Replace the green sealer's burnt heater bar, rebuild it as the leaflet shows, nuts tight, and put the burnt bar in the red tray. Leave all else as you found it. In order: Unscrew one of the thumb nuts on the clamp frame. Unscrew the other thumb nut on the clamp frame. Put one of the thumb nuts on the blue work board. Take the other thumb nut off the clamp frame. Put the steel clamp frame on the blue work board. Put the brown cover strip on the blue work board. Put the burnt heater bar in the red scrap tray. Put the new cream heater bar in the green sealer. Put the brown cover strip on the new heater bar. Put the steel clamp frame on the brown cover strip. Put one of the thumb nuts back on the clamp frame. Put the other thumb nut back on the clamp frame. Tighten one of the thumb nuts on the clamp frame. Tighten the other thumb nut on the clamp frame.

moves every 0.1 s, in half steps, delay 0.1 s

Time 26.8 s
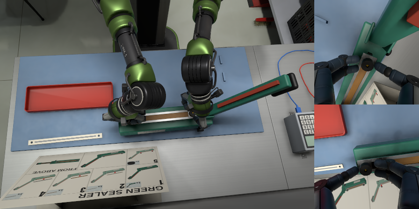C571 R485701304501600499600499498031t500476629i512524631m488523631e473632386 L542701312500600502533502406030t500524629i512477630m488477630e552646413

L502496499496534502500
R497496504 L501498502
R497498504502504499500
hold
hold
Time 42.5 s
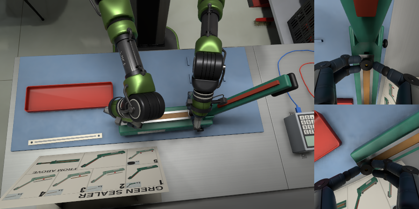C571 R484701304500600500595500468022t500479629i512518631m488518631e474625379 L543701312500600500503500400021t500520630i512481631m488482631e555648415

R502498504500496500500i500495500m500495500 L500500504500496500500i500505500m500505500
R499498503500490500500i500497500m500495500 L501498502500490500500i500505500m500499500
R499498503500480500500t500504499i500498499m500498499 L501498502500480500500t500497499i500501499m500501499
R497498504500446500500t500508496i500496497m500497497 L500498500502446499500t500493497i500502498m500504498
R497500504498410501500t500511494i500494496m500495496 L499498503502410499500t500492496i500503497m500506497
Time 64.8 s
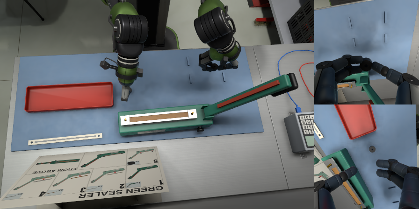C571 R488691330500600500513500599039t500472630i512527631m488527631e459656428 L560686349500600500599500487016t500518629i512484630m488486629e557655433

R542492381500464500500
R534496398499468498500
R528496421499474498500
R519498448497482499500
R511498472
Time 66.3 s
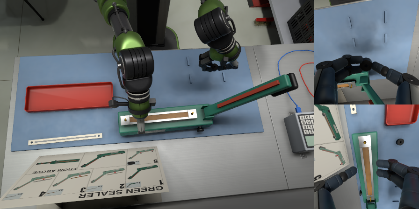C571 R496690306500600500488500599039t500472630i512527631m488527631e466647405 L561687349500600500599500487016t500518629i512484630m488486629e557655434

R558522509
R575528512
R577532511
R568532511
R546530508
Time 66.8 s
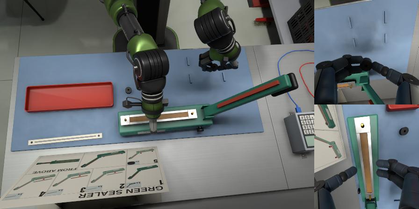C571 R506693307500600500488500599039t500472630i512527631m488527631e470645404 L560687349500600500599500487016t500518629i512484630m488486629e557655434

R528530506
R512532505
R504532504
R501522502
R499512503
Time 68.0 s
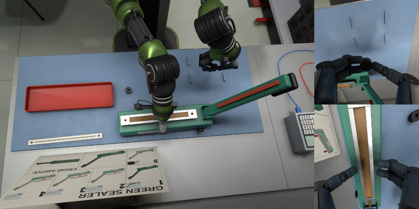C571 R514703308500600500488500599037t500473630i512527631m488527631e473645404 L561687349500600500599500487016t500518629i512484630m488486629e557655434

Rt500505500i500495500m500495500
Rt500505500i500495500m500495500
Rt500501500i500495500m500495500 Li500508495m500505498
Rt500502499i500498499m500499499
Rt500503498i500498498m500498498
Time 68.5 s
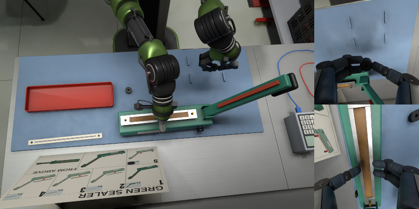C571 R514702308500600500488500599024t500479630i512520631m488520631e473645404 L561687349500600500599500487016t500518629i512484630m488486629e557655434

R500492500t500505497i500498498
R500474500t500506498i500496499m500496499
R499454503t500506498i500495499
R499438503t500506497i500495498m500495498
R495434518t500507497i500494497m500494497
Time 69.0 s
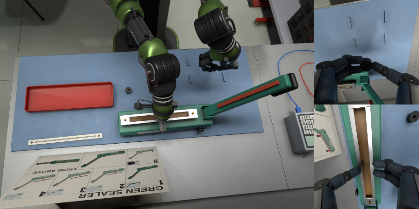C571 R514701308500600500488500599023t500480629i512520631m488520631e473645404 L561687349500600500599500487016t500518629i512485629m488486630e557655433

R489436541t500507496i500493497
R480450577
R471472608t500509496m500493497
R465492631
R461502642t500510495i500492496m500492497
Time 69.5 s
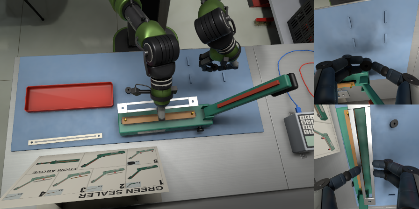C571 R512689315500600499488501599023t500480629i512520631m488520631e470649412 L561687349500600500599500487016t500518629i512485629m488486630e557655434

R460506645
R461510647t500511494i500491496m500491496
R461510647
R460510645
R460516645
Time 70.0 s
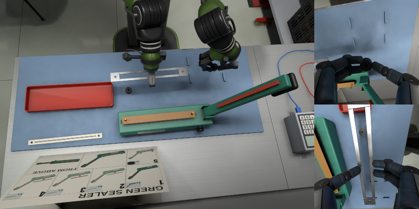C571 R503690347500600499488501599023t500480630i512520631m488520631e458657436 L561687349500600500599500487016t500518629i512485629m488486630e557655433

R460528640
R467554622
R476586590
R486608556
R492614529
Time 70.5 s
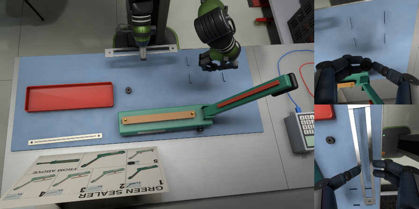C571 R496698372500600499488501599023t500480630i512520631m488520631e443657458 L560686349500600500599500487016t500518629i512485629m488486630e557655433

R497598513
R498576505
R499552503
R499538503500500500500
R501524502
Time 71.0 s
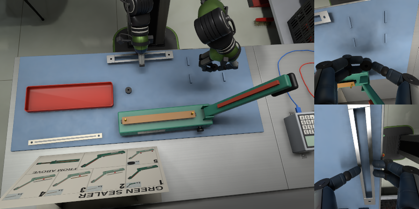C571 R495716376500600500488500599023t500480630i512520631m488520631e440656461 L560687349500600500599500487016t500518629i512485629m488486630e557655433

R501514502
hold
hold
hold
Rt500508495i500493497m500493497
Rt500503499i500498499m500498499
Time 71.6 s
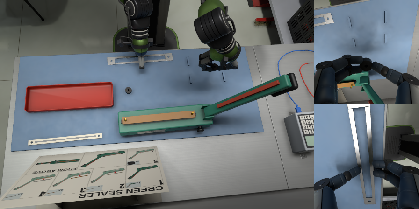C571 R495720376500600500488500599023t500480629i512520631m488520631e440656461 L560687349500600500599500487016t500518629i512485629m488486630e557655433

Rt500499500i500501500m500501500
Rt500498500i500502500m500502500
Rt500496500i500504500m500504500
Rt500492500i500507500m500507500
hold
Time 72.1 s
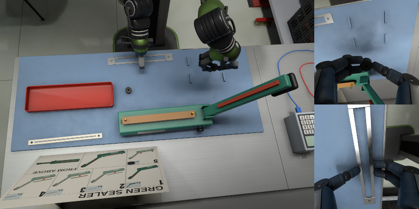C571 R495720376500600500488500599027t500478629i512522631m488522631e440656461 L560687349500600500599500487016t500518629i512485629m488486630e557655433

Rt500496500
hold
hold
R499496503
R499482503
R501460502 Lt500492496i500507497
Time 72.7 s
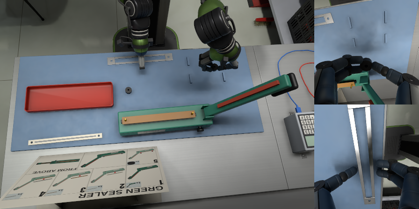C571 R495720376500600500488500599039t500472630i512527631m488527631e440656461 L560687349500600500599500487016t500518629i512485629m488486630e557655433

R501430502
R501404502
R500382500
R499374494
R500390464
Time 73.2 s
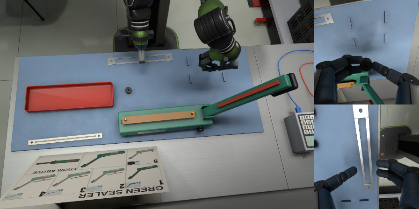C571 R495706376500600500488500599039t500472630i512527631m488527631e440656461 L560687349500600500599500487016t500518629i512484629m488485630e557655433

R500416428
R501450394
R501474372
R501490363
R500494361
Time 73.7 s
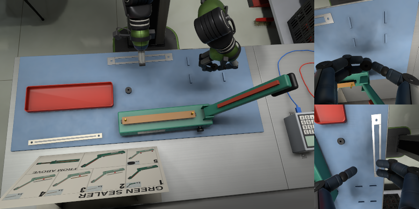C571 R495691361500600501488499599039t500472630i512527631m488527631e450658449 L560687349500600500599500487016t500518629i512484629m488485630e557655433

R500496361
R499496362
R500498361
R500498361
R500498369
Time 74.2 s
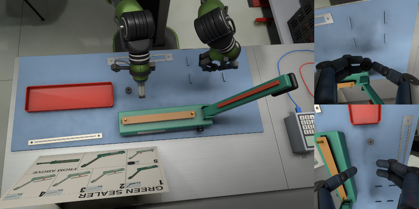C571 R496690332500600501488499599039t500472630i512527631m488527631e460655426 L560687349500600500599500487016t500518629i512484629m488485630e557655433

R499496382
R499496404
R498498429
R499498458
hold
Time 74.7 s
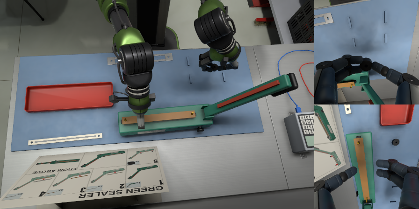C571 R496690309500600501488499599039t500472630i512527631m488527631e465648407 L561687349500600500599500487016t500518629i512484629m488485630e557655434

hold
hold
hold
R517506503t500502499i500498499m500498499
R537512506t500505498i500496498m500496498
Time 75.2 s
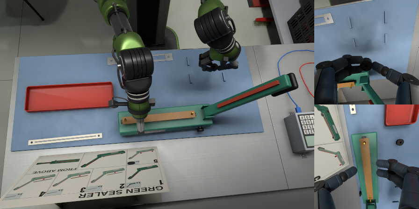C571 R496690306500600500488500599039t500472629i512527631m488527631e466647405 L560687349500600500599500487016t500518629i512484629m488485630e557655434

R560522508t500502499i500498499m500498499
R577528511t500505498i500496499m500496499
R575532512t500501500i500499500m500499500
R568532511t500504499i500496499m500497499
R546530508t500498502i500501501m500501501
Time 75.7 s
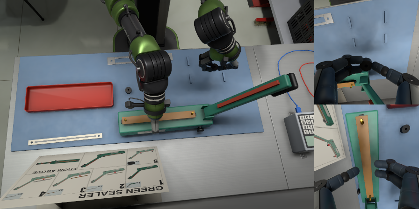C571 R509696308500600500488499599030t500477628i512523630m488523630e470645404 L561687349500600500599500487016t500518629i512484629m488485630e557655434

R528532506
R513532505
R504532504
R501522502
hold
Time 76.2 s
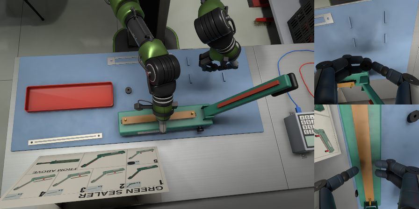C571 R514702308500600500488500599032t500475629i512524631m488524630e473644403 L561687349500600500599500487016t500518629i512484629m488485630e557655434

hold
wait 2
Rt500505500i500495500m500495500
hold
Rt500505500i500495500m500495500
Rt500505500i500495500m500495500
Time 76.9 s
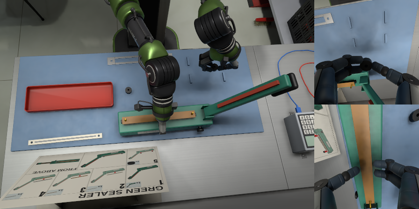C571 R514703308500600500488500599026t500478629i512521631m488521630e473644403 L561687349500600500599500487016t500518629i512484629m488485630e557655434

Rt500505500i500495500m500495500
Rt500505500i500495500m500495500
Rt500505500i500499500m500500501
R499500503t500501500m500499500
Rt500504497i500496498m500497498
